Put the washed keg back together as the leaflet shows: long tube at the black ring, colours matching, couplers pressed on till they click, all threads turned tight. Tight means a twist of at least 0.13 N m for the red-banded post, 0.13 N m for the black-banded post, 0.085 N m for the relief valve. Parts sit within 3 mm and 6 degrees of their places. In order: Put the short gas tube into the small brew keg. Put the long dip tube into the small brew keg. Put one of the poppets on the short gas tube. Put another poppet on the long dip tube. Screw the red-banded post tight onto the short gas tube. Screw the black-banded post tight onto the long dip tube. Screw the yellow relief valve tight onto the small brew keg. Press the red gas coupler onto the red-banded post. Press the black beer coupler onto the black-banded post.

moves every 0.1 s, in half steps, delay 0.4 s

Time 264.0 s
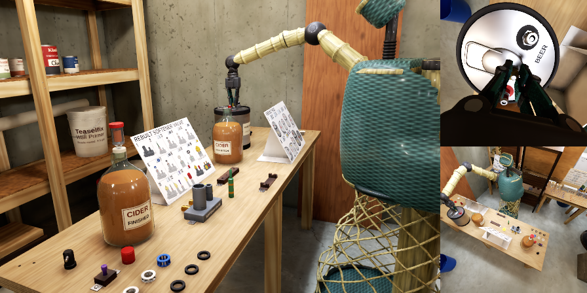C516 R517570746500600499590500456016e623480701

R500498500501602498500
R500498500501594498510
R500498500501556498500
R500498500501518498500
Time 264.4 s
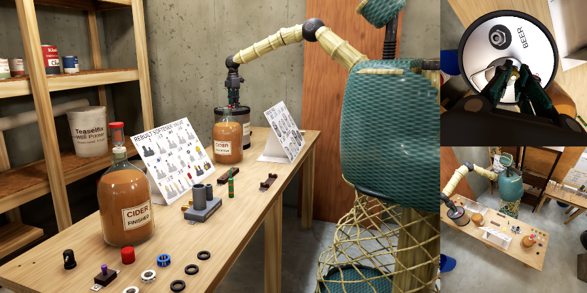C516 R517570746499600499533500406016e618476693

hold
R501500498500492500500
R501500498500456500500
R500500500500418500500
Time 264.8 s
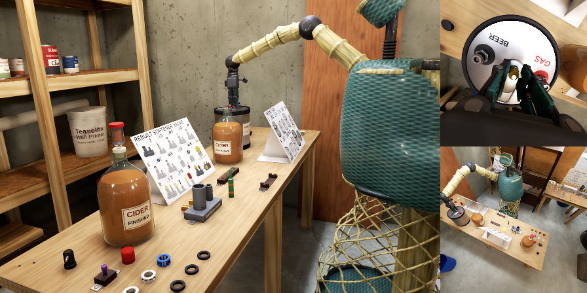C516 R517570746499600499470499405026e613474685

R500502500500402500500
R500500500500400500500
R499498497500398500500e528514541
R501498498500398500500
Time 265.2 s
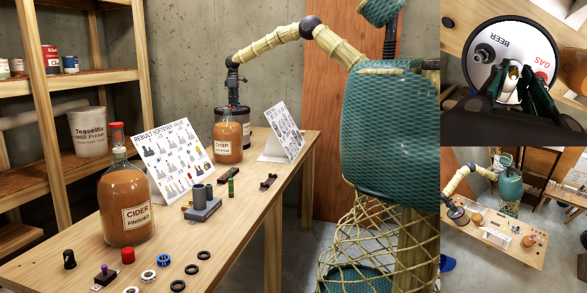C516 R517570746500600499476499403026e613474686

R502500501497400501500
R500500500497400501500e524522539
R498500499500400500500
R500500500500400500500e519522535
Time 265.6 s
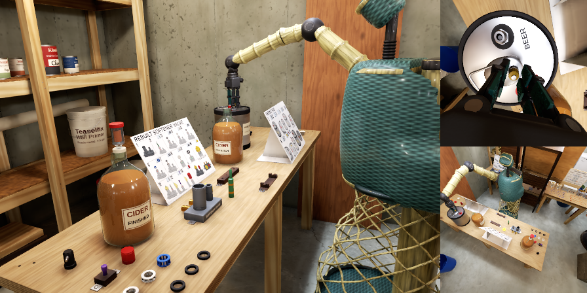C516 R517570746500600500557500418026e619476694

R499500497500400500500
R500502500500398500500
R500500500498398499500e518526532
R499498497498400499500
